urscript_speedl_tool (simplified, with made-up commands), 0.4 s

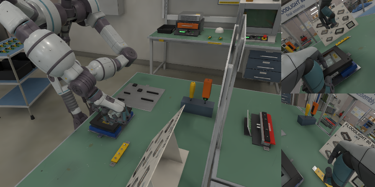R -131 603 736, 0 100 0, 99 0 -13, 4, tips 24 41 133, 27 76 135, 9 54 93. L -252 696 956, 11 99 -13, -85 16 50, 17, tips 24 -32 133, 25 -85 135, 9 -54 93. Base. Camera 1550, -2 51 86, 100 3 0

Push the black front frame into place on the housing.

right: speedl(in_tool([0.000, 0.000, 0.000, 0.00, 0.00, 0.00]), a=5)
right: rq_move(247)
right: set_thumb([0.000, 0.000, 0.000])
right: set_index([0.000, 0.000, 0.000])
right: set_middle([0.000, 0.000, 0.000])
left: speedl(in_tool([0.001, 0.009, -0.002, 0.00, 0.00, 0.00]), a=5)
left: rq_move(219)
left: set_thumb([0.000, 0.000, 0.000])
left: set_index([0.000, 0.002, 0.000])
left: set_middle([0.000, 0.000, 0.000])
set_base([0.000, 0.000, 0.000])
